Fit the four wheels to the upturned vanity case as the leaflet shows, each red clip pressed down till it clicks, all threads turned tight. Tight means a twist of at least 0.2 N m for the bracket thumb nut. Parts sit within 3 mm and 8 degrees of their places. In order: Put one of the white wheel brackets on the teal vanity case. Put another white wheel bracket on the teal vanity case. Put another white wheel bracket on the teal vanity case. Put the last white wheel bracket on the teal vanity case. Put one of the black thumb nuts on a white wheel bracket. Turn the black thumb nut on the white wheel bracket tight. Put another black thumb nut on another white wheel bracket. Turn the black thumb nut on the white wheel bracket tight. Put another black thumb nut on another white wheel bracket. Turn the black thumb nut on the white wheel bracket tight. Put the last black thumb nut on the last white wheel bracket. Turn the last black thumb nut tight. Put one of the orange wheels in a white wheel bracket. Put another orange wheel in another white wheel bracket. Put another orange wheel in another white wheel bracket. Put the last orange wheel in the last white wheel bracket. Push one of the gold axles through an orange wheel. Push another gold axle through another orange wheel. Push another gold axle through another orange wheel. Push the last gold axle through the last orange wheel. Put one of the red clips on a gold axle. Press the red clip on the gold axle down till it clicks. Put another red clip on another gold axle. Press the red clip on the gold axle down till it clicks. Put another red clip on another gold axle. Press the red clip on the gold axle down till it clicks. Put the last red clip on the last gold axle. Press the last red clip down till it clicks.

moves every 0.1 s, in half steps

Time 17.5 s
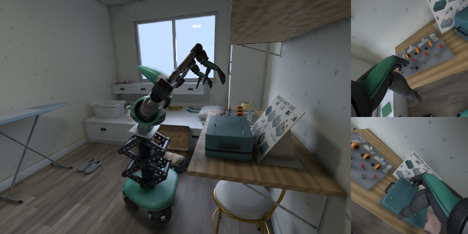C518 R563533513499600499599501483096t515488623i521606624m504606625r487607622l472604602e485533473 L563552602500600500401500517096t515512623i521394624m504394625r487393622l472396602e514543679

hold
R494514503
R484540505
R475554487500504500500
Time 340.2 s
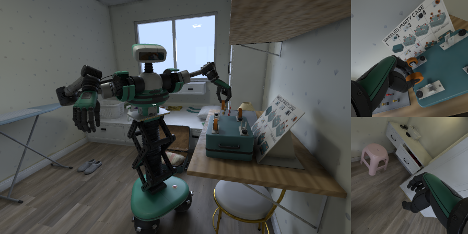C518 R423557399500600500507500400042t515518625i521575625m504576625r488576622l472578609e356537472 L573559498499600501403499525011t515467624i523441625m506441625r490458556l478458551e571514588

L446506491
L470506500500502500500
hold
hold
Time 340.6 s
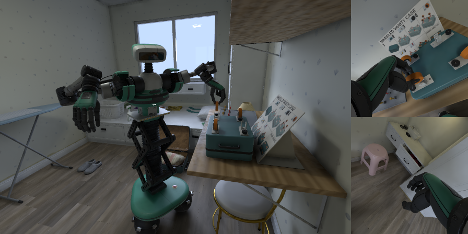C518 R423557399500600500507500400042t515518625i521575625m504576625r488576622l472578609e356537472 L566560496500600500404500528011t515467624i523441625m506441625r490458556l478458551e571513585

hold
hold
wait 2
L500500500
L496506498
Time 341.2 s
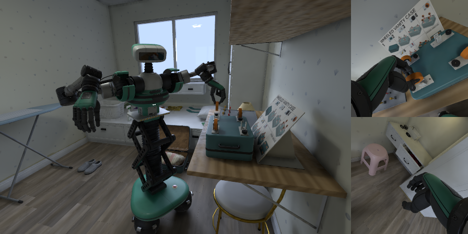C518 R423557399500600500507500400042t515518625i521575625m504576625r488576622l472578609e356537472 L566560496499600500404499528011t515467624i523441625m506441625r490458556l478458551e571513585

L496510498
L500510500
L501508503
L499510502
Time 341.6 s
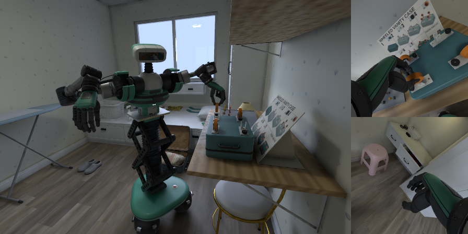C518 R423557399500600500507500400042t515518625i521575625m504576625r488576622l472578609e356537472 L566563496499600500404499528011t515467624i523441625m506441625r490458556l478458551e572514585

L500510500
L500510500
L500510500
L498510499t500484495i499508497r500499499
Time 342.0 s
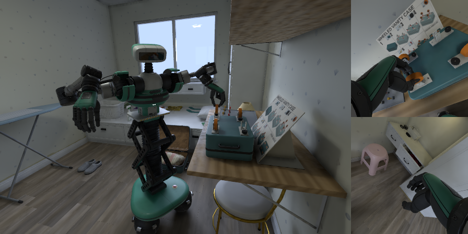C518 R423557399500600500507500400042t515518625i521575625m504576625r488576622l472578609e356537472 L566565496499600500404499528011t515467624i523441625m506441625r490458556l478458551e572515585

L497510501
L499510502
L500510500
L500512500
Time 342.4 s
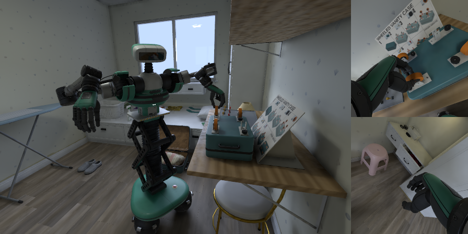C518 R423557399500600500507500400042t515518625i521575625m504576625r488576622l472578609e356537472 L566567496499600500404499528011t514468624i523442625m506441625r490457556l478458551e572516584

L500512500
L500510500
L500510500
L500510500
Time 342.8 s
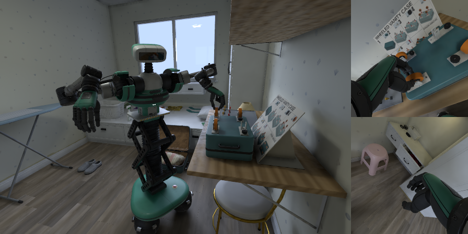C518 R423557399500600500507500400042t515518625i521575625m504576625r488576622l472578609e356537472 L565570496499600500404499528011t514468624i523442625m506441625r490457556l478458551e572517584

L500510500
L500510500
L499510502
hold
